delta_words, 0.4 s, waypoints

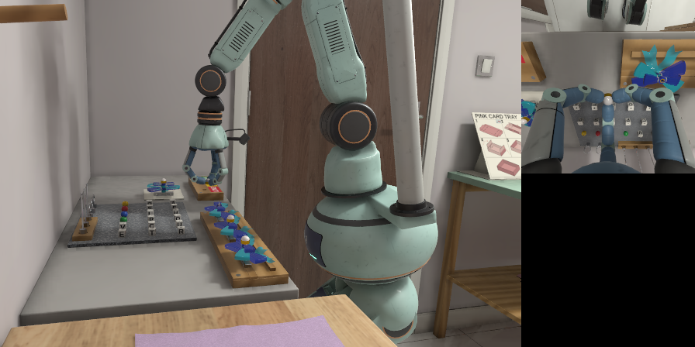R -122 233 1029, -1 100 1, -25 1 -97, 13, tips 0 -15 132, 13 7 132, -12 7 132. Base. Camera 314, 1 19 98, 100 -4 0

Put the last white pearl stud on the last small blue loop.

R right 31 down 4 near 71 tipnear 1 close 2t500500500i499499499m501499499 B500500500
